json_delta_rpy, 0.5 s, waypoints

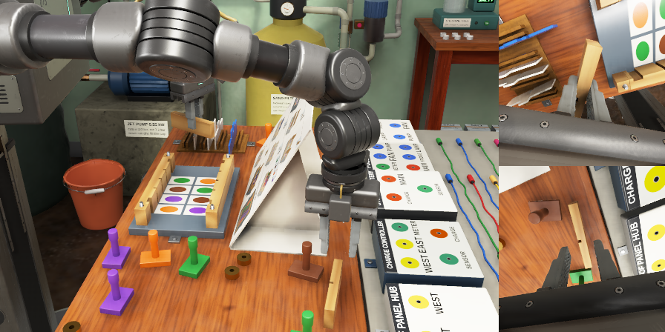R 658 -378 107, 1 0 -100, 96 -27 0, 34. L 382 147 119, 0 0 -100, -61 -79 0, 15. Base. Camera 507 -1091 624, 1 89 -45, 100 -2 -2

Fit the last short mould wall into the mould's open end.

{"right": {"position": {"x": 0.2, "y": 0.4, "z": 0.1}}, "left": {"position": {"x": -1.4, "y": -23.1, "z": -0.4}, "rotation": {"roll": 0.1, "pitch": 0.1, "yaw": -37.3}, "grip": 0.00}, "base": {"forward": 0.1, "left": 0.0, "turn_left": 0.0}}
